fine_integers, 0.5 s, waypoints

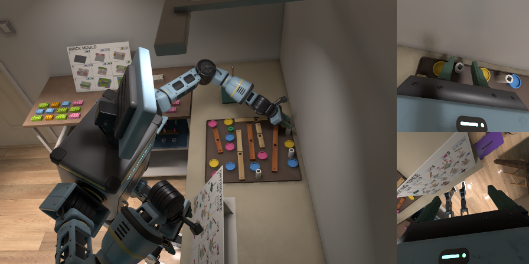R 431 -199 403, 0 0 -100, 0 -100 0, 110. L 604 614 92, 65 26 -71, 35 -94 -2, 40. Base. Camera 727 -471 1274, -35 56 -75, 91 39 -12
43092,-19861,40297,-31408,6,-28,11000,60387,61394,9213,-27317,-4871,-11115,3986,0,0,0

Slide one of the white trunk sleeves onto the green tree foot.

43094,-19877,40308,-31409,7,-26,11000,60793,61612,3907,-27320,-4860,-11103,3986,0,1,-1
